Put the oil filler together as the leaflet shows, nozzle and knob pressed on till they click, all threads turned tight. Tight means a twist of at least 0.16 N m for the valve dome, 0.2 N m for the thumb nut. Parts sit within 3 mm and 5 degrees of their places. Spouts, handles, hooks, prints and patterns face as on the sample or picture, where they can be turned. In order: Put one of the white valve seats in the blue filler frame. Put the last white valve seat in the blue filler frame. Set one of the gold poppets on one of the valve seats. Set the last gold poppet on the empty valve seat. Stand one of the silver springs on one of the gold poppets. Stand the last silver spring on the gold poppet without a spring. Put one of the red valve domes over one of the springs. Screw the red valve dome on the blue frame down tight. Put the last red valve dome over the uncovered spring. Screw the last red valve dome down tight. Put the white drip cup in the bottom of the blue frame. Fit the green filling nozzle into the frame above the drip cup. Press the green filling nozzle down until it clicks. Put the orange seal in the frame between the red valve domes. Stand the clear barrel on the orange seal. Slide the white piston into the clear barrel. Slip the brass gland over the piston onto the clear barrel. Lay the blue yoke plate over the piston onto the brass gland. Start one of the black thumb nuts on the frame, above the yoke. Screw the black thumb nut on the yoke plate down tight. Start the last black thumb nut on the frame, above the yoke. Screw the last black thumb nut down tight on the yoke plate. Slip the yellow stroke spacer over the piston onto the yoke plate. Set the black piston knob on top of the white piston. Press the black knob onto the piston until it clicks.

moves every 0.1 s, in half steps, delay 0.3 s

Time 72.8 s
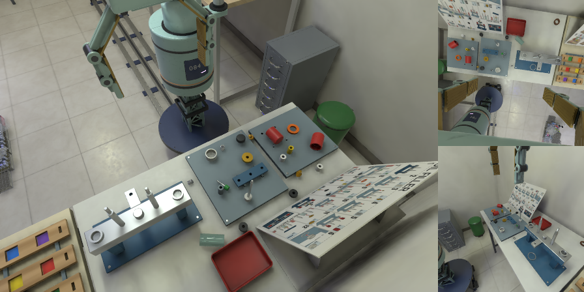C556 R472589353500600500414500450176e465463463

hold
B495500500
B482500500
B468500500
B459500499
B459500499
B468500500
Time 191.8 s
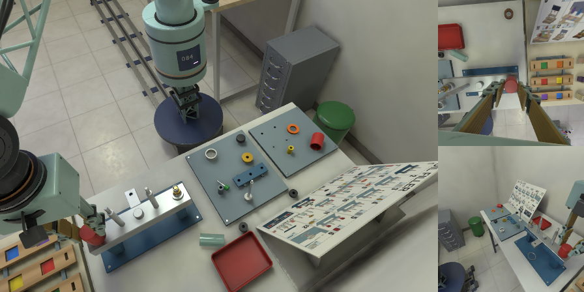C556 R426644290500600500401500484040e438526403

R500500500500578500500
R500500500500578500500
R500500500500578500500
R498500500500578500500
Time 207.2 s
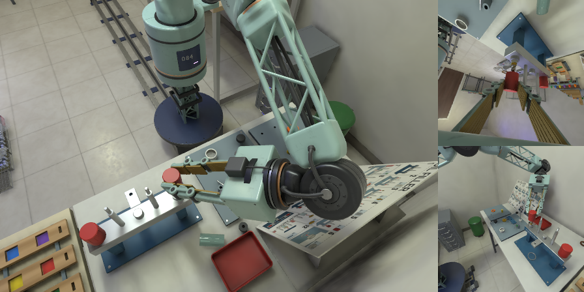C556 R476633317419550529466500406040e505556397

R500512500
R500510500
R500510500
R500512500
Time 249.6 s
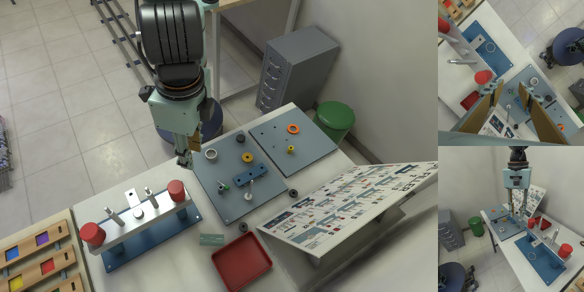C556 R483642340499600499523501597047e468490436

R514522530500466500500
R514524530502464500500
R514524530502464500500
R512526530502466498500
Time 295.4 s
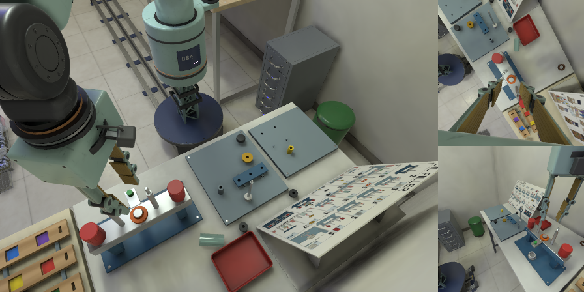C556 R452618303503600503486503401054e451508416

R545518484505498497500
R549540483505498497500
R553562481505498495500
R553576483505498495500
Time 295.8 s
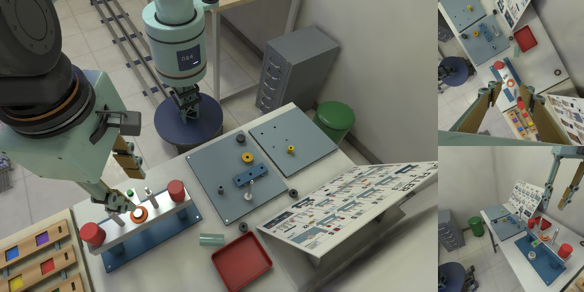C556 R460612301505600505487506401054e454513412

R551588485505496495500
R548592487503496492500
R542596488503498492500
R538596489503498492500
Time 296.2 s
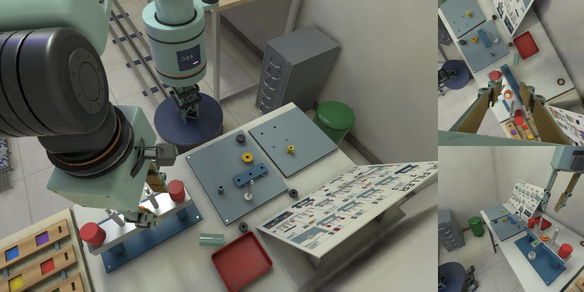C556 R471626297507599510489511401054e459525404

R536596491503496494500
R533594495503498494500
R531590496501498494500
R523584497
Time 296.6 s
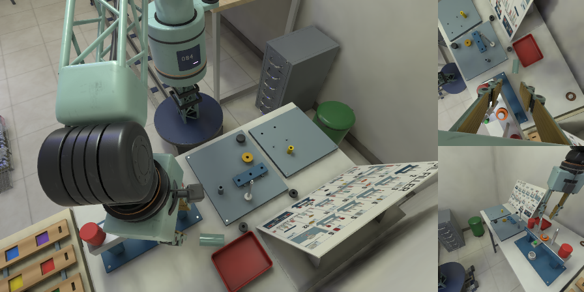C556 R479645294511598513492514401054e462535398

R518572501500500498500
R514562502500500498500
R507550505
R505536507
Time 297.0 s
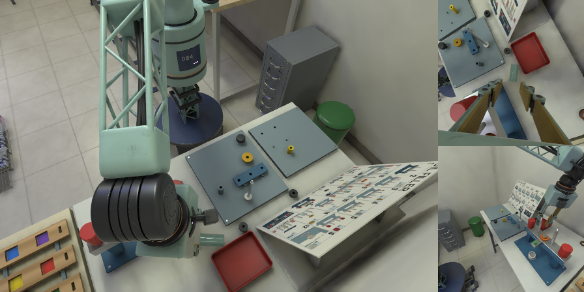C556 R486665294513598516495517402054e465546392

R503522505
R502514502
R500506500
R500502500
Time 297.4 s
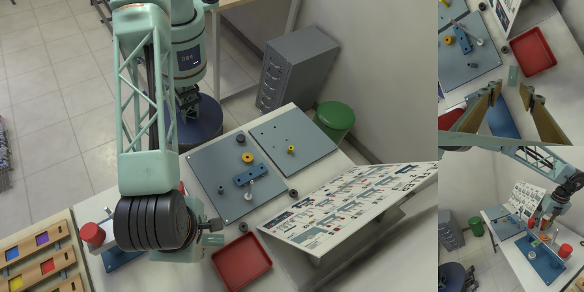C556 R488677295514598517495518402054e466552390

hold
hold
hold
R500504498
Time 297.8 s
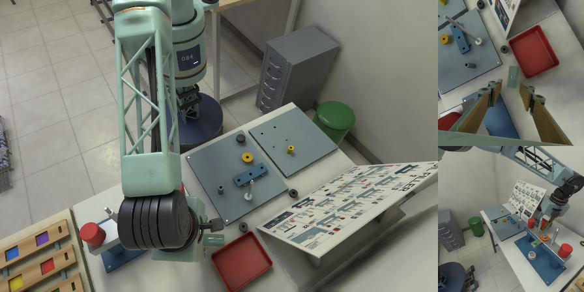C556 R488678295514598516495517402054e466552390

R500510498
R502518498
R502522498
R504524499
R504522503
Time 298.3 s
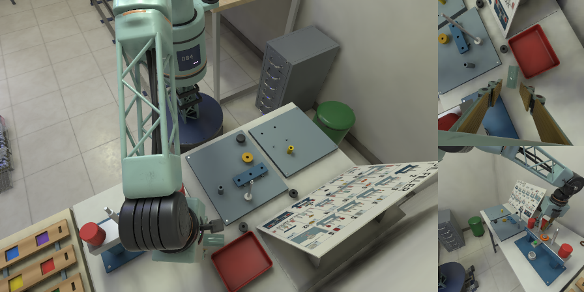C556 R488680294514598517495517402054e466552390

R502516502
R500510502
hold
hold
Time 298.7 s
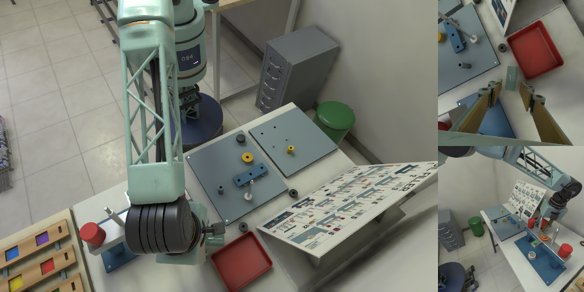C556 R489685295514598517495518402054e467555388

hold
R500500500500500500475
hold
hold
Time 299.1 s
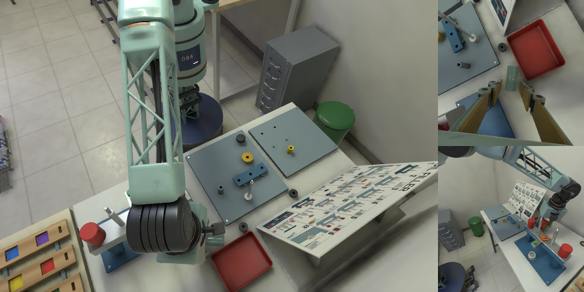C556 R489686295514598516495517402054e466555388

hold
hold
hold
hold
R500500500500500500492
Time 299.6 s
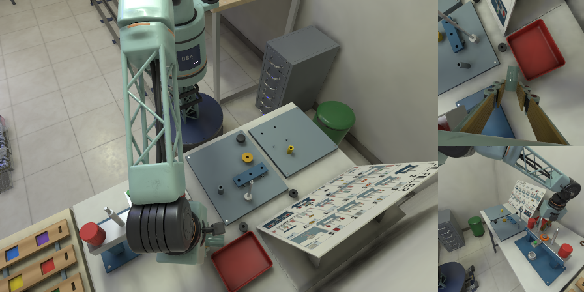C556 R489686295514598516495517402034e467555388

R500496500
R500490500
R500480500
R500466500498498502500
R500450500497496506500
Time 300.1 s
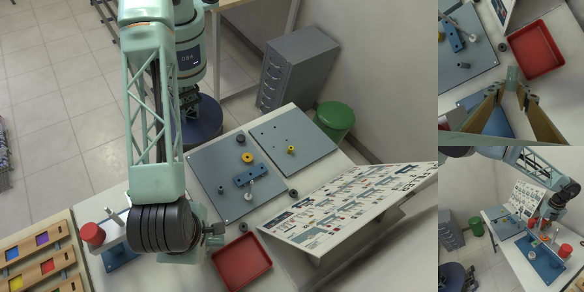C556 R489685295514598516495517402034e467555389

R500434500496496512500
R498420502496494518500
R494410503495492523500
R492406503494490525500
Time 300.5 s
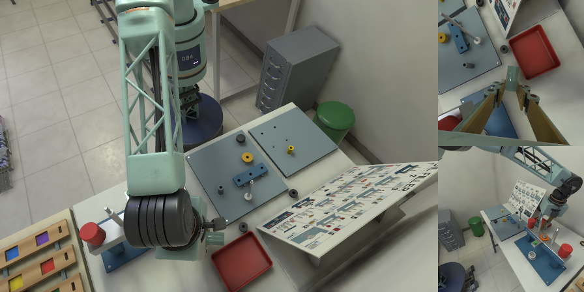C556 R489676295512598515496515401034e468547392

R490410503494490529500
R487414504492490531500
R485418506492488531500
R483420506491488533500
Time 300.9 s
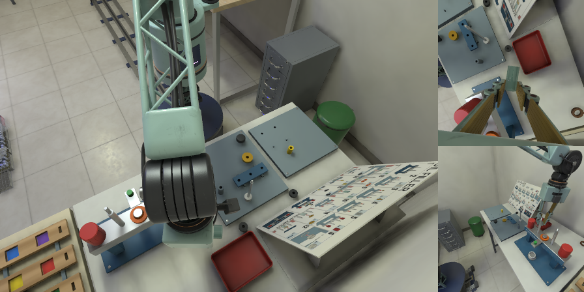C556 R488659295498599510499510401034e473538397

R483422506491488533500
R483424508491488533500
R479428507489488533500
R479428507489488535500
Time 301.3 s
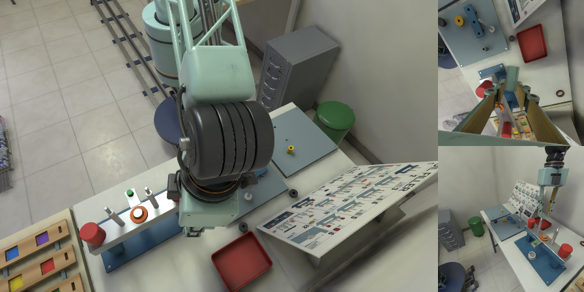C556 R484641296476597502506504400034e480527405

R477428507489490535500
R477430509491490535500
R473432508491490533500
R470434510491488533500
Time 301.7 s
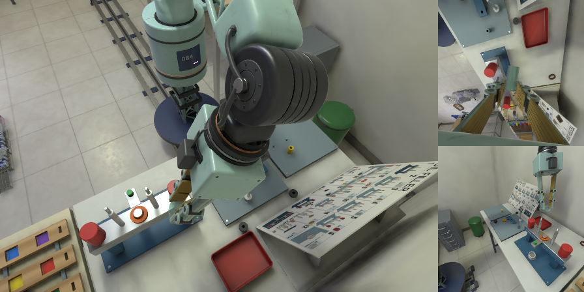C556 R480625298455589492515498401034e487517414

R468434512489488535500
R466438511489490533500
R464444513492490531500
R460458513492492527500
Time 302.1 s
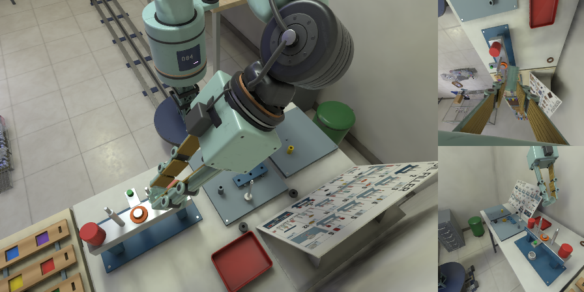C556 R473608300435573479526495403034e491506425

R460472515493494523500
R462492513495494522500
R464514513495494520500
R468538512493494521500
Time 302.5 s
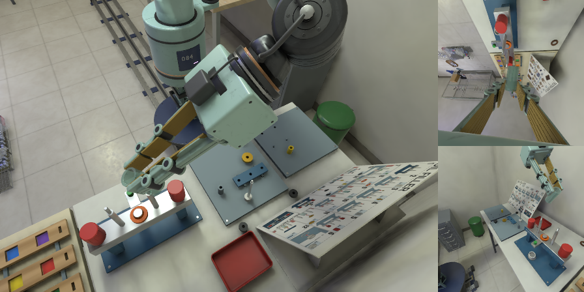C556 R464597303424557469534494406034e491500431

R473560508493492523500
R483576506492492525500
R487584504492492527500
R492586503492492525500
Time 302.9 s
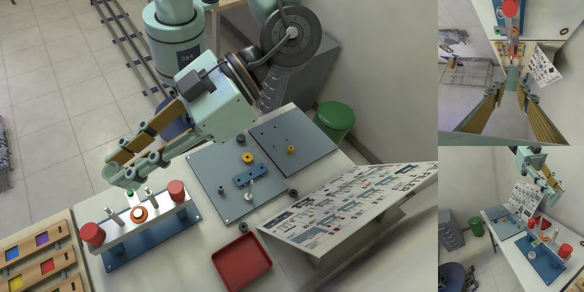C556 R457601306418543462540495409034e492501430

R496584501493492521500
R498578502496494518500
R500570500496496512500
R500556500497498508500
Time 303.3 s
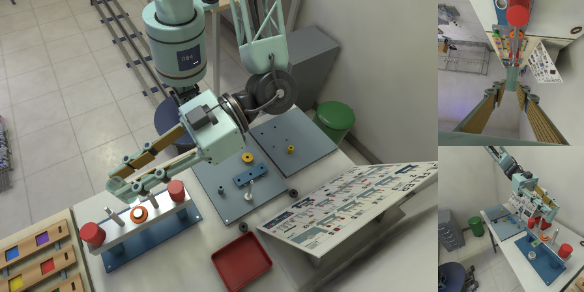C556 R454620306415524454547498412034e498515419

R500544502499498504500
R500532500500498502500
R498522500
R500512500
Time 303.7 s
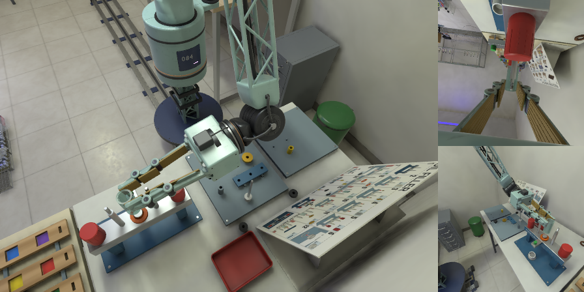C556 R454634306414514450550499413034e501526412

hold
hold
hold
hold
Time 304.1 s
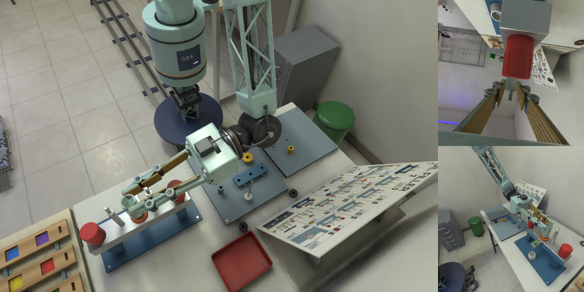C556 R454638306415514450551500414034e502529410

R500500500500500500504
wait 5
R500500500500500502500
R500504502
R500508502
R500510500
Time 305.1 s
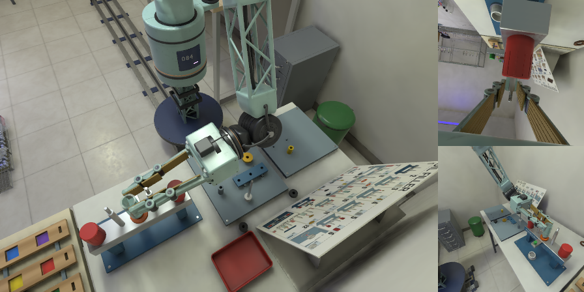C556 R454638306415514450551500414034e502529411

R500510500
R500512500
R500512500
R500512500
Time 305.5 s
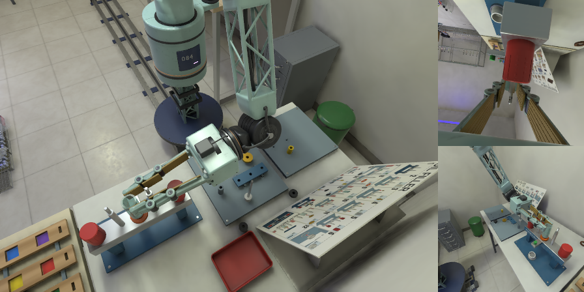C556 R454640307415513450551500414034e502530410

R500512500
R500510500
hold
R500504500502500500500
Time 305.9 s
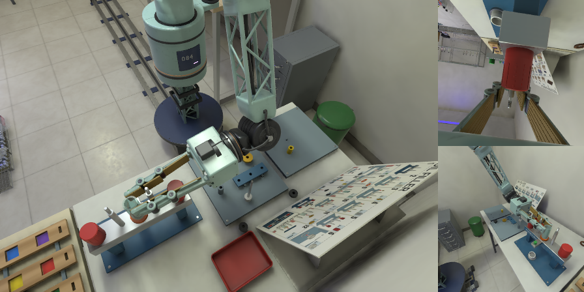C556 R454642307415513450551500414034e503532409

hold
hold
R500500500500500500500
hold
hold
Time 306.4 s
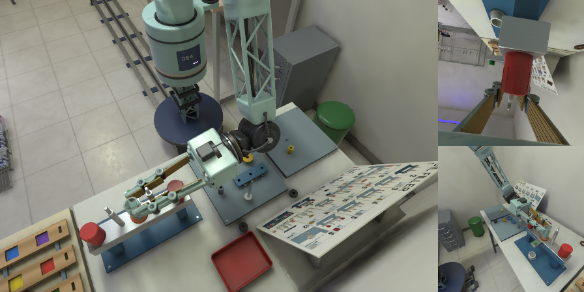C556 R454643307414512450551501414034e503533408

hold
R500500500500500500511
hold
hold
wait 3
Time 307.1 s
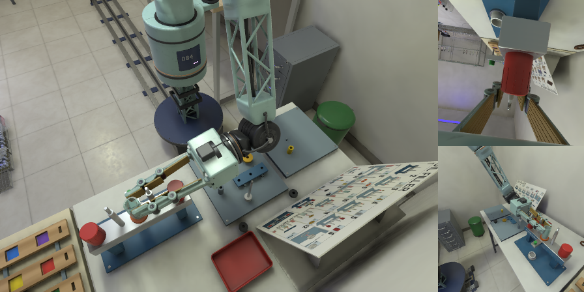C556 R454643307414512450551501414044e503533408

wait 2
R504500503
R509502505500500498500
R521500511
R530494518502502498500
R541486522503502492500
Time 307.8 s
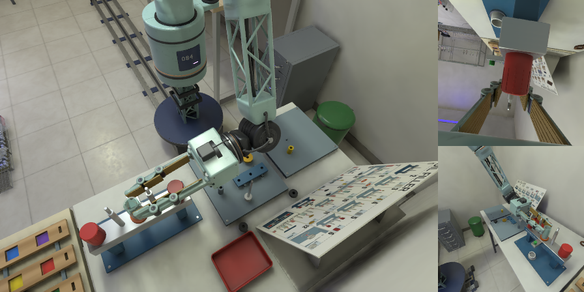C556 R455643307415513450551500414045e504533409

R551480525506504485500
R557476526509506477500
R562476521510508471500
R560478518513508467500
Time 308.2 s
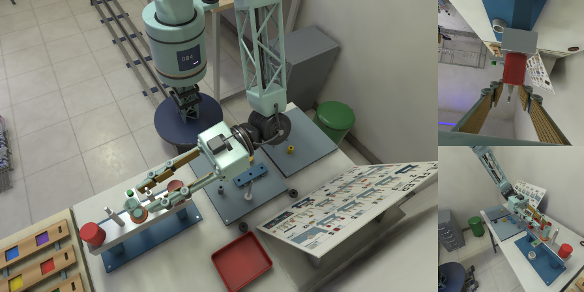C556 R462641311415517450550500414045e507530412

R556482516513508465500
R552482515513508465500
R553484513513506463500
R551488513513506463500
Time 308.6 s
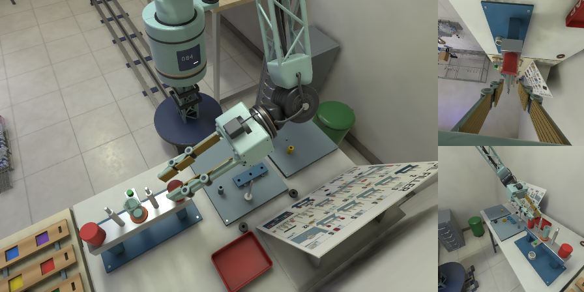C556 R477636316419541458544496410045e509515424

R549490513513508463500
R549492511513508463500
R547492511513506465500
R547494511513506465500
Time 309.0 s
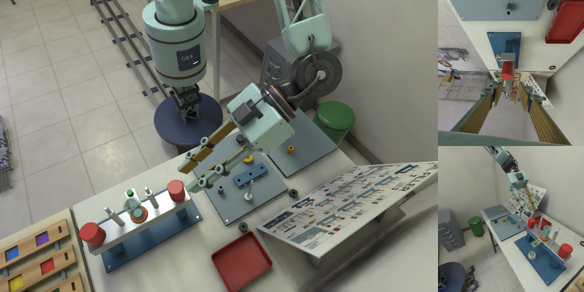C556 R487633319428561465539494408045e507508429

R549496511513506463500
R549498513513506463500
R549502511513508463500
R553506509513508463500
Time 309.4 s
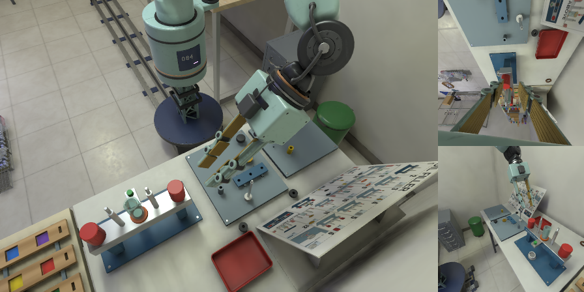C556 R498632322444579475533494406045e503502433

R553508511513506463500
R553514511513506463500
R553522511513506465500
R547534509513506467500
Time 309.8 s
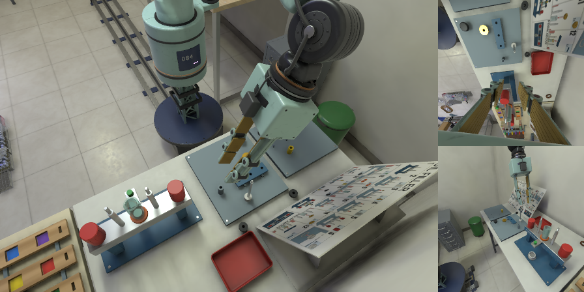C556 R511632325467594487526495403045e497500433

R539542507510506469500
R524548503510506473500
R516550504507504479500
R506546501504502484500
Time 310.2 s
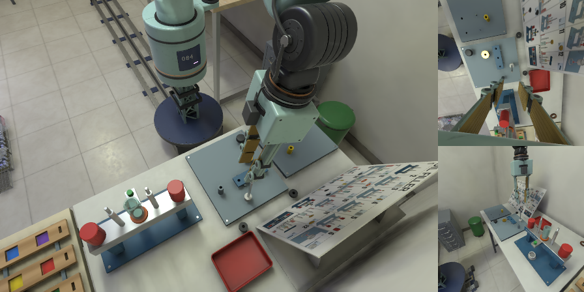C556 R521639327488599496520498402045e494502430

R500536500504502488500
R500526500
R500518500
hold
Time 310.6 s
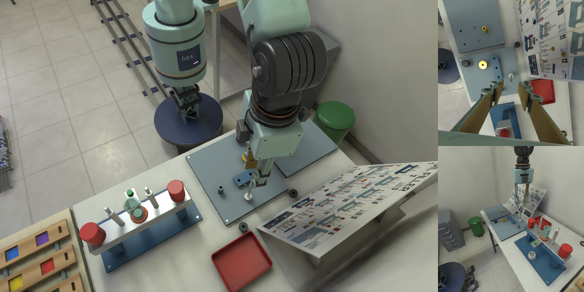C556 R523648328498600499518500402045e491505426

hold
hold
hold
hold
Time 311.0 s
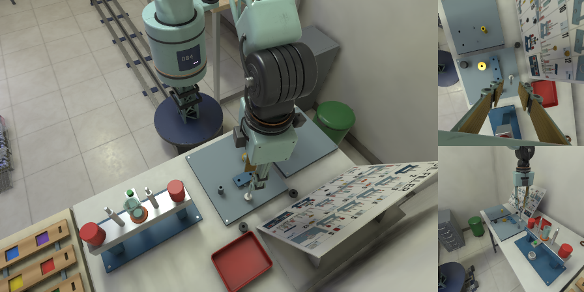C556 R523651328500600500518500402045e490507424

R500508500500500500481
R500518500
R502530500
R502538498
R500540498
R500536500
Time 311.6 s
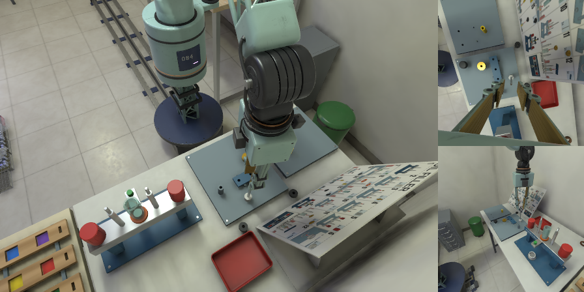C556 R523653328500600500518500402026e491508423

R500524500
R500514500
R500506500
hold
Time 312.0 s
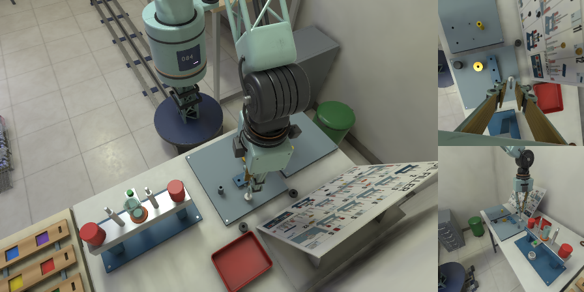C556 R523661328500600501518501402026e492511420

hold
R500500500500500500474
hold
hold
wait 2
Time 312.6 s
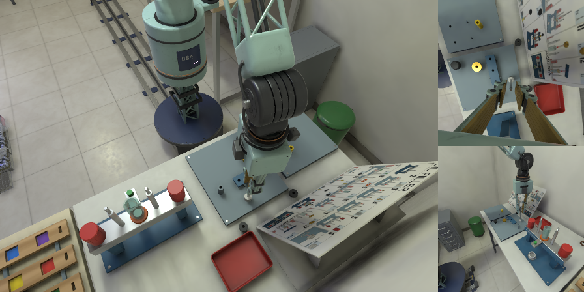C556 R524663328500600500518500402026e492512420

hold
hold
R500494500
R500486500
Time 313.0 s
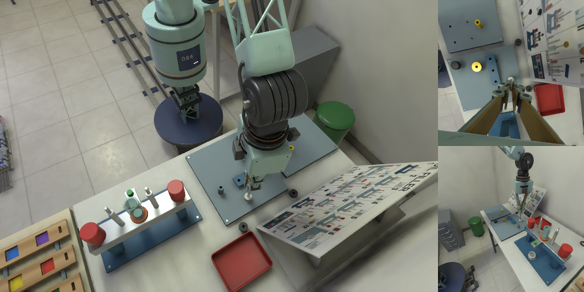C556 R524663327500600500518500402007e492512420

R496470499
R492456497
R481442493
R467432489
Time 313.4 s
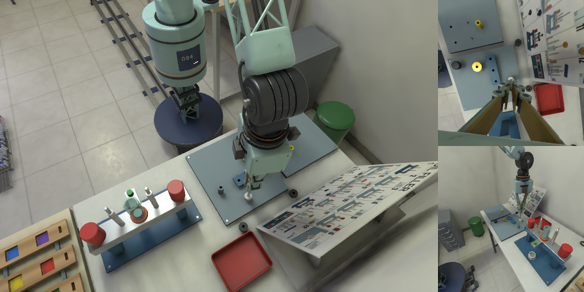C556 R523661328500600500518500402006e492510421

R454420485
R444416484
R438418481
R434420479
